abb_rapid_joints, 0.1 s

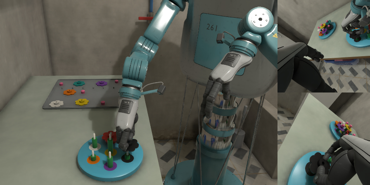R joints 40 8 -43 79 19 -64 16, 553 -38 846, 0 0 -100, 90 43 0, 7, tips 18 30 107, 18 61 108, 7 45 64. L joints 37 29 -47 139 17 -113 58, 388 132 990, 0 0 -100, -100 0 0, 96, tips 15 12 123, 21 -106 124, 4 -106 125. Torso joints 353. Base. Camera 931 357 1290, -65 -61 -44, -69 72 2
T_ROB_R: MoveAbsJ [40.2,8.4,-42.8,78.9,19.4,-64.4,15.8], vmax, fine, tool0;
T_ROB_R: g_MoveTo 7.4;
T_ROB_R: Set_thumb [17.9,30.5,106.5];
T_ROB_R: Set_index [18.3,61.3,108.2];
T_ROB_R: Set_middle [6.5,44.5,63.6];
T_ROB_L: MoveAbsJ [37.5,29.3,-46.7,139.0,17.2,-112.8,58.4], vmax, fine, tool0;
T_ROB_L: g_MoveTo 96.0;
T_ROB_L: Set_thumb [15.2,12.0,123.1];
T_ROB_L: Set_index [21.2,-105.7,124.2];
T_ROB_L: Set_middle [4.1,-106.2,125.3];
Set_torso [352.8];
Set_base [0.0,0.0,0.0];

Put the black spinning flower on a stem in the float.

T_ROB_R: MoveAbsJ [40.1,7.8,-43.0,77.3,18.9,-62.8,15.8], vmax, fine, tool0;
T_ROB_R: g_MoveTo 0.0;
T_ROB_R: Set_thumb [17.5,33.3,104.7];
T_ROB_R: Set_index [19.2,55.6,105.8];
T_ROB_R: Set_middle [6.5,44.5,63.1];
T_ROB_L: MoveAbsJ [37.4,29.3,-46.7,139.0,17.2,-112.7,58.4], vmax, fine, tool0;
Set_base [0.0,-0.1,0.0];
